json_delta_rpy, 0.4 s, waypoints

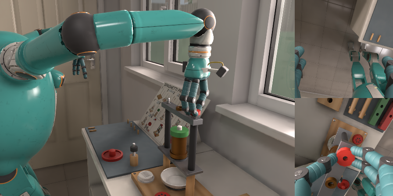R 384 -627 310, -1 0 -100, -97 -25 1, 20, tips 0 -18 145, 12 19 146, -12 19 146. L 357 234 288, 0 0 -100, 0 -100 0, 126, tips 0 75 145, 12 -74 147, -12 -74 147. Base. Camera -100 -1084 521, 55 79 -27, 82 -57 1

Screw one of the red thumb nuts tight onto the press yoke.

{"right": {"position": {"x": 1.6, "y": -2.7, "z": -0.1}, "rotation": {"roll": -0.3, "pitch": -0.2, "yaw": -49.0}, "grip": 0.04, "thumb": {"thumb_x": 0.0, "thumb_y": 26.8, "thumb_z": -13.0}, "index": {"index_x": 0.0, "index_y": -21.5, "index_z": -9.0}, "middle": {"middle_x": 0.0, "middle_y": -24.1, "middle_z": -10.0}}, "left": {"position": {"x": 0.4, "y": 0.0, "z": -0.3}}, "base": {"forward": 0.1, "left": -0.1, "turn_left": 0.0}}
